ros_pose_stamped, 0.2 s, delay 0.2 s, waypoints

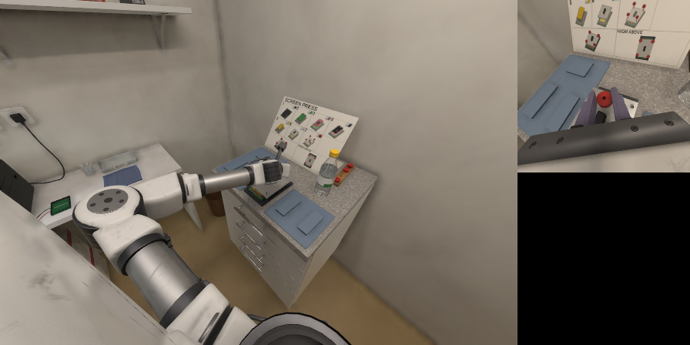R 793 238 108, 81 19 -55, 23 -97 0, 27. Base. Camera 245 39 557, 68 36 -64, 46 -89 0
pose: {position: {x: 0.7926, y: 0.2379, z: 0.1078}, orientation: {x: -0.874, y: -0.103, z: -0.472, w: 0.055}}
gripper: {position: 0.0266}
base: {forward: 0.0000, left: 0.0000, turn_left: 0.000}

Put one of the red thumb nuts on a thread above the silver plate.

pose: {position: {x: 0.8010, y: 0.2743, z: 0.0892}, orientation: {x: -0.873, y: -0.103, z: -0.473, w: 0.055}}
gripper: {position: 0.0187}
base: {forward: -0.0001, left: -0.0001, turn_left: 0.000}
